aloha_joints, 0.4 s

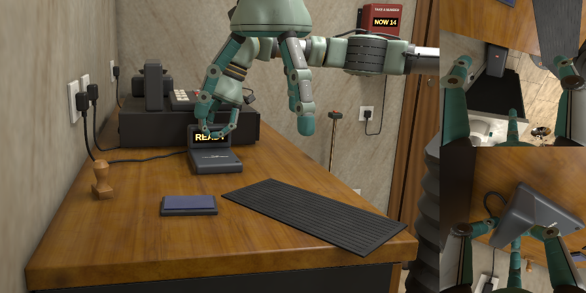R joints 93 -6 -84 28 -115 87 52, 711 50 66, 26 27 -93, -72 69 0, 25, tips 0 -33 146, 8 11 141, -8 12 141. L joints -7 129 15 112 -81 96 -92, 361 392 211, 0 0 -100, 0 -100 0, 142, tips 0 82 147, 71 -41 147, -71 -41 147. Torso joints 321. Camera 123 822 298, 56 -78 -27, -81 -59 2
[-0.122, 2.258, 0.262, 1.963, -1.411, 1.680, -1.609, 1.00, 0.000, 0.082, 0.147, 0.071, -0.041, 0.147, -0.071, -0.041, 0.147, 1.617, -0.108, -1.458, 0.494, -2.013, 1.524, 0.914, 0.18, 0.000, -0.033, 0.146, 0.008, 0.011, 0.141, -0.008, 0.012, 0.141, 0.321]

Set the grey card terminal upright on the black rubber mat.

[-0.121, 2.257, 0.261, 1.965, -1.411, 1.681, -1.608, 1.00, 0.000, 0.082, 0.147, 0.071, -0.041, 0.147, -0.071, -0.041, 0.147, 1.646, -0.112, -1.458, 0.480, -2.004, 1.554, 0.896, 0.07, 0.000, -0.006, 0.135, 0.000, -0.005, 0.133, 0.000, -0.006, 0.133, 0.321]
